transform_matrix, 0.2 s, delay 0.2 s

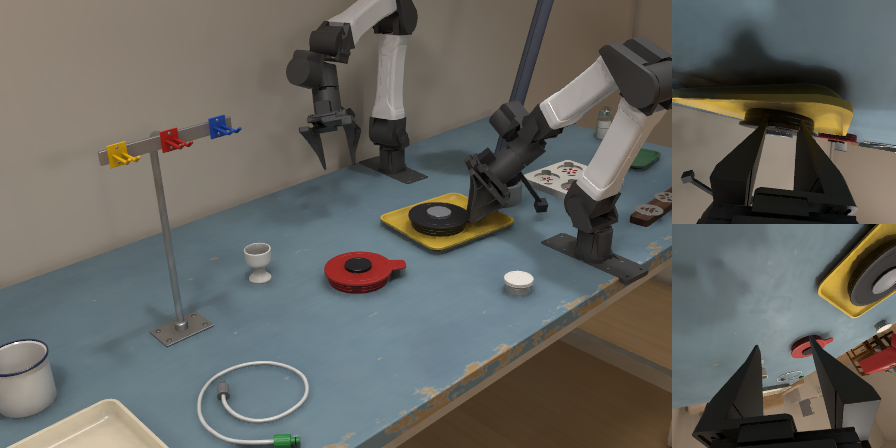R 315 -161 925, 22 45 -86, -72 67 17, 60. L 136 61 824, 62 -45 -64, 58 81 -1, 36. Camera 1161 1078 1489, -50 -75 -43, -82 58 -5
right matrix: -0.654 -0.724 0.219 0.315 -0.588 0.669 0.455 -0.161 -0.476 0.168 -0.863 0.925; gripper: 0.060
left matrix: -0.528 0.582 0.619 0.136 0.368 0.813 -0.450 0.061 -0.765 -0.010 -0.644 0.824; gripper: 0.036

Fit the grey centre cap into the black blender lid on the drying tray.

right matrix: -0.669 -0.708 0.225 0.314 -0.577 0.686 0.444 -0.162 -0.469 0.167 -0.867 0.925; gripper: 0.059
left matrix: -0.528 0.582 0.618 0.136 0.369 0.813 -0.450 0.061 -0.765 -0.010 -0.644 0.824; gripper: 0.026
